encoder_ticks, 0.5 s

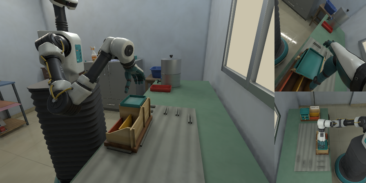R joints 27 39 126 80 -105 -26, 421 -237 211, 1 -2 -100, 34 94 -1, 96, tips 15 -32 111, 21 125 111, 4 126 112, -13 126 109, -29 121 88. Torso joints 308. Base. Camera 447 -884 411, 0 95 -32, 100 -1 -5
2351,2494,3476,2957,848,1749,96,15,-32,111,21,125,111,4,126,112,-13,126,109,-29,121,88,308,0,0,2048

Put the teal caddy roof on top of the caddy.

done
